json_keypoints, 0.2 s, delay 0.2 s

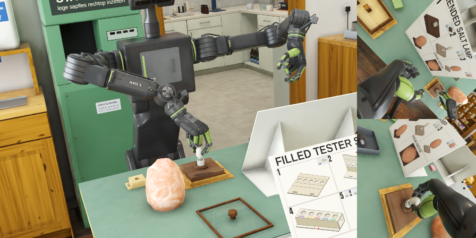R 473 1 94, 0 0 -100, 75 66 0, 18, tips 15 31 123, 24 63 125, 6 64 124, -10 41 57, -21 41 52. L 430 364 295, 21 -87 -45, -24 -49 84, 40, tips 15 -19 124, 23 -74 125, 7 -74 125, -10 -40 66, -21 -39 60. Base. Camera 1752 -447 676, -91 27 -32, 32 94 -10
{"right": {"points": [473.2, 0.6, 214.2, 458.6, -11.8, 94.3, 486.7, 13.1, 94.1], "thumb": [14.5, 31.2, 123.3], "index": [23.8, 63.2, 125.0], "middle": [5.7, 64.3, 124.4], "ring": [-10.0, 40.6, 57.4], "little": [-21.4, 40.9, 51.7]}, "left": {"points": [404.3, 467.9, 349.3, 422.9, 349.0, 320.6, 437.2, 378.5, 270.4], "thumb": [15.3, -19.2, 124.2], "index": [23.5, -73.8, 124.9], "middle": [6.9, -74.4, 125.1], "ring": [-9.7, -40.2, 65.9], "little": [-21.4, -38.7, 59.9]}, "base": [0.0, 0.0, 0.000]}

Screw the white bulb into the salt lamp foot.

{"right": {"points": [473.3, 0.9, 213.3, 460.9, 2.6, 93.4, 483.4, 1.1, 93.2], "thumb": [18.5, 53.9, 114.4], "index": [21.8, 49.9, 120.0], "middle": [5.3, 52.0, 119.4], "ring": [-10.7, 42.1, 56.0], "little": [-21.1, 41.0, 51.4]}, "left": {"points": [403.7, 467.9, 349.5, 422.3, 348.9, 321.1, 436.6, 378.6, 270.4], "thumb": [14.9, -18.8, 124.2], "index": [23.4, -73.6, 124.9], "ring": [-9.8, -39.9, 65.4], "little": [-21.2, -38.6, 59.9]}, "base": [0.0, -0.1, 0.000]}
